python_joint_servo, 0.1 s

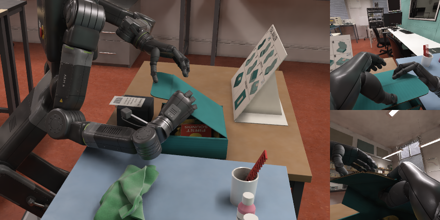R joints -16 11 56 102 131 -82 -51, 275 -398 938, 59 78 -21, 53 -17 83, 3, tips 15 32 124, 22 49 125, 4 50 123, -12 49 122, -28 49 109. L joints 68 -17 -89 105 11 -72 107, 257 -337 992, -3 -67 -75, -89 36 -29, 79, tips 15 0 124, 21 -94 126, 4 -94 125, -13 -95 122, -27 -94 107. Torso joints 283. Base. Camera -210 -1507 1468, 33 84 -43, 94 -35 3
right.servo_j([-0.284, 0.188, 0.984, 1.772, 2.280, -1.425, -0.883])
right.gripper.move(0.003)
right.move_thumb(0.015, 0.032, 0.124)
right.move_index(0.022, 0.049, 0.125)
right.move_middle(0.004, 0.050, 0.123)
right.move_ring(-0.012, 0.049, 0.122)
right.move_little(-0.028, 0.049, 0.109)
left.servo_j([1.192, -0.289, -1.550, 1.835, 0.191, -1.264, 1.865])
left.gripper.move(0.079)
left.move_thumb(0.015, 0.000, 0.124)
left.move_index(0.021, -0.094, 0.126)
left.move_middle(0.004, -0.094, 0.125)
left.move_ring(-0.013, -0.095, 0.122)
left.move_little(-0.027, -0.094, 0.107)
torso.move(0.283)
base.move(0.000, 0.000, 0.000)

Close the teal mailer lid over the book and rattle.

right.servo_j([-0.286, 0.194, 0.983, 1.772, 2.276, -1.425, -0.879])
right.gripper.move(0.000)
right.move_thumb(0.018, 0.058, 0.114)
right.move_index(0.020, 0.033, 0.118)
right.move_middle(0.005, 0.046, 0.122)
right.move_ring(-0.012, 0.044, 0.119)
right.move_little(-0.028, 0.050, 0.109)
left.servo_j([1.191, -0.288, -1.553, 1.835, 0.188, -1.263, 1.865])
left.gripper.move(0.082)
left.move_thumb(0.012, 0.003, 0.123)
left.move_index(0.021, -0.095, 0.125)
left.move_middle(0.004, -0.093, 0.125)
left.move_little(-0.027, -0.096, 0.107)
